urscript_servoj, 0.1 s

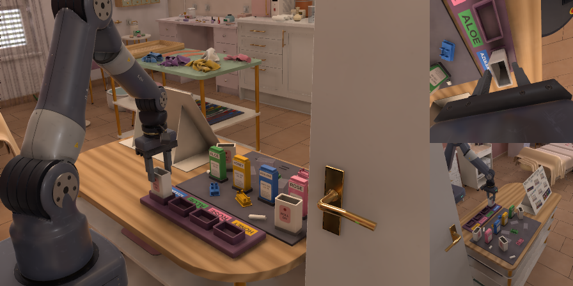R joints -19 38 96 0 45 114, 460 137 102, 1 0 -100, -100 9 -1, 48. Torso joints 543. Base. Camera -258 -742 647, 68 63 -38, 66 -75 -5
servoj([-0.3288, 0.6659, 1.6821, -0.0004, 0.7870, 1.9938])
rq_move(143)
set_torso([0.543])
set_base([0.000, 0.000, 0.0000])

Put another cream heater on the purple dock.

servoj([-0.3118, 0.6044, 1.6674, -0.0001, 0.8628, 1.9767])
set_base([0.000, 0.000, 0.0001])
